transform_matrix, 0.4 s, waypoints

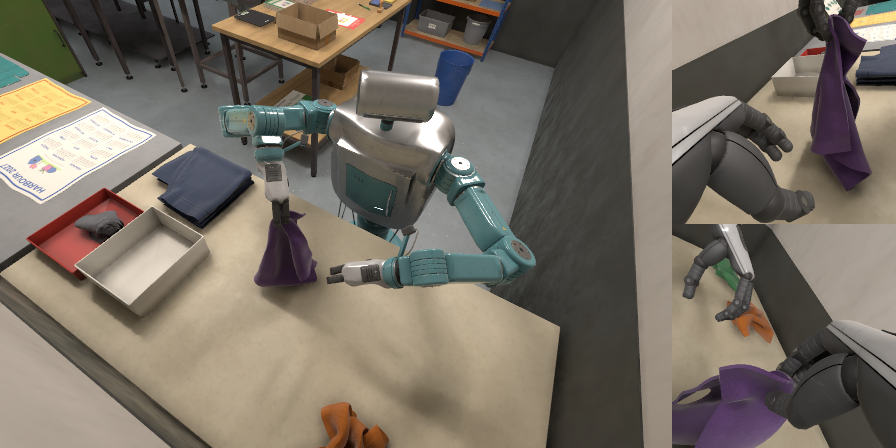R 570 -52 1087, 11 10 -99, 72 67 15, 3, tips 17 41 122, 21 58 124, 4 59 125. L 564 141 1009, -25 -39 -88, -73 67 -9, 47, tips 15 -16 124, 21 -78 126, 4 -78 125. Base. Camera 923 282 1684, -55 -29 -79, -54 84 7
right matrix: -0.680 0.724 0.112 0.570 0.733 0.672 0.103 -0.052 0.000 0.152 -0.988 1.087; gripper: 0.003; thumb: 0.017 0.041 0.122; index: 0.021 0.058 0.124; middle: 0.004 0.059 0.125
left matrix: -0.631 -0.733 -0.255 0.564 -0.624 0.675 -0.395 0.141 0.461 -0.090 -0.883 1.009; gripper: 0.047; thumb: 0.015 -0.016 0.124; index: 0.021 -0.078 0.126; middle: 0.004 -0.078 0.125
base: 0.000 0.000 0.000

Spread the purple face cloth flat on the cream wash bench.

right matrix: -0.502 0.850 0.161 0.575 0.865 0.496 0.081 -0.057 -0.011 0.180 -0.984 1.108; gripper: 0.000; thumb: 0.018 0.053 0.117; index: 0.021 0.048 0.120; middle: 0.004 0.055 0.122
left matrix: -0.463 -0.850 -0.252 0.569 -0.631 0.516 -0.579 0.141 0.622 -0.110 -0.775 0.997; gripper: 0.053; thumb: 0.015 -0.013 0.124; index: 0.021 -0.081 0.126; middle: 0.004 -0.081 0.125
